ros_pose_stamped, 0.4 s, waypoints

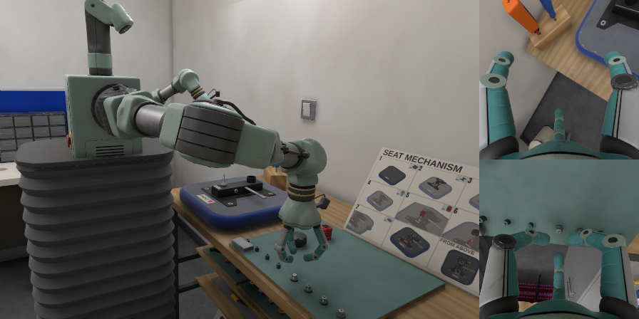R 368 -496 71, 0 0 -100, -31 -95 0, 32, tips 0 -24 135, 20 12 135, -21 12 135. L 536 304 266, 50 -31 -81, -51 -86 1, 142, tips 0 82 147, 71 -41 147, -71 -41 147. Base. Camera -96 -1061 479, 46 85 -24, 88 -47 3
right_pose: {position: {x: 0.3685, y: -0.4958, z: 0.0714}, orientation: {x: -0.988, y: 0.156, z: -0.001, w: 0.001}}
right_gripper: {position: 0.0315}
right_thumb: {thumb_x: 0.0000, thumb_y: -0.0242, thumb_z: 0.1353}
right_index: {index_x: 0.0202, index_y: 0.0115, index_z: 0.1349}
right_middle: {middle_x: -0.0206, middle_y: 0.0119, middle_z: 0.1349}
left_pose: {position: {x: 0.5355, y: 0.3040, z: 0.2663}, orientation: {x: 0.919, y: -0.247, z: 0.296, w: 0.086}}
left_gripper: {position: 0.1421}
left_thumb: {thumb_x: 0.0000, thumb_y: 0.0820, thumb_z: 0.1466}
left_index: {index_x: 0.0711, index_y: -0.0410, index_z: 0.1465}
left_middle: {middle_x: -0.0711, middle_y: -0.0410, middle_z: 0.1465}
base: {forward: 0.0000, left: 0.0000, turn_left: 0.000}

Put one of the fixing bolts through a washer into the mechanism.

right_pose: {position: {x: 0.3685, y: -0.4959, z: 0.0715}, orientation: {x: -0.988, y: 0.156, z: -0.001, w: 0.000}}
right_gripper: {position: 0.1421}
right_thumb: {thumb_x: 0.0000, thumb_y: -0.0819, thumb_z: 0.1460}
right_index: {index_x: 0.0711, index_y: 0.0410, index_z: 0.1464}
right_middle: {middle_x: -0.0715, middle_y: 0.0414, middle_z: 0.1463}
left_pose: {position: {x: 0.5356, y: 0.3040, z: 0.2663}, orientation: {x: 0.918, y: -0.247, z: 0.296, w: 0.087}}
base: {forward: 0.0000, left: -0.0001, turn_left: 0.000}
